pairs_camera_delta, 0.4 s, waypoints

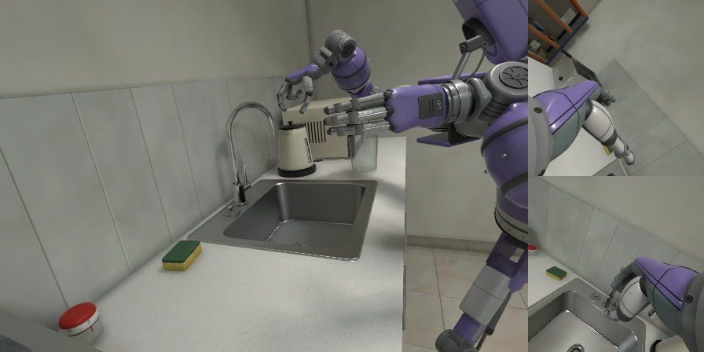R 89 -207 878, -15 97 18, -96 -18 21, 40, tips 15 19 125, 24 74 125, 6 74 125, -10 40 66. L 147 -113 494, -71 -1 70, 68 -26 69, 96, tips 15 12 123, 21 -106 124, 4 -106 125, -13 -107 122. Camera 573, -14 -95 -29

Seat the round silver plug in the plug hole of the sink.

R: position x=-81 y=+142 z=+20 rotation rx=+22.5 ry=-11.5 rz=-9.9 grip=+1 thumb thumb_x=+0 thumb_y=+1 thumb_z=+0 index index_x=+0 index_y=+0 index_z=+0 middle middle_x=+0 middle_y=+0 middle_z=+0 ring ring_x=+0 ring_y=+0 ring_z=+0 | L: position x=+0 y=+0 z=+0 rotation rx=+0.0 ry=+0.1 rz=+0.0
